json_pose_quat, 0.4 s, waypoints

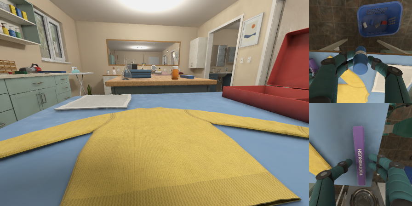R 279 219 32, 1 0 -100, -99 -15 -1, 38, tips 0 -28 145, 12 27 146, -12 27 147. L 553 399 167, -1 1 -100, 100 0 -1, 26, tips 0 24 145, 12 -20 147, -12 -19 146. Base. Head -8 15. Camera 187 -13 146, 96 -14 -26, -14 -99 0
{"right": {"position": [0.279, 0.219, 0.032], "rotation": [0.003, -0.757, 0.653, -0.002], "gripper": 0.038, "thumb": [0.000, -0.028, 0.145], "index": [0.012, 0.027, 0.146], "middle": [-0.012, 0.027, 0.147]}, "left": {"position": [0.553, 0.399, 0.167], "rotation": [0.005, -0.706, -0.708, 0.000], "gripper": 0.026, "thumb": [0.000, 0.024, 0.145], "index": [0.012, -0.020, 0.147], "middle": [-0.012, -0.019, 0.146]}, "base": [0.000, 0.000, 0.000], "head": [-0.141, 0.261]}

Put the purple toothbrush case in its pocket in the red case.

{"right": {"position": [0.279, 0.219, 0.030], "rotation": [-0.003, -0.755, 0.656, 0.000], "gripper": 0.032, "thumb": [0.000, -0.025, 0.145], "index": [0.012, 0.023, 0.146], "middle": [-0.012, 0.022, 0.147]}, "left": {"rotation": [0.003, -0.705, -0.709, 0.000], "gripper": 0.011, "thumb": [0.000, 0.015, 0.142], "index": [0.012, -0.012, 0.145], "middle": [-0.012, -0.014, 0.145]}, "base": [0.000, -0.001, 0.000], "head": [-0.138, 0.261]}
